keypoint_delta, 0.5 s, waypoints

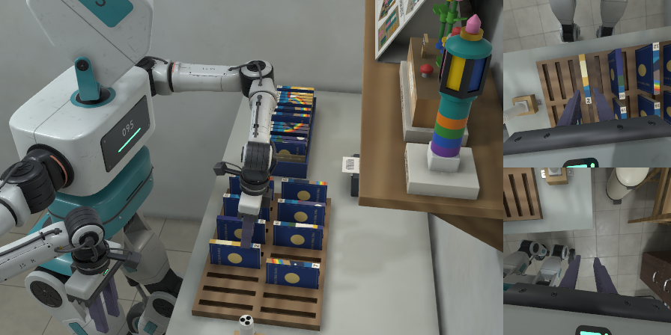R -310 1010 785, 0 100 0, -36 0 -93, 32. L -25 1067 1076, -11 99 2, 16 0 99, 32. Base. Camera 1191, -1 62 79, 100 1 0

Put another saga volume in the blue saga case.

R500501500 L500523500502499501502499500
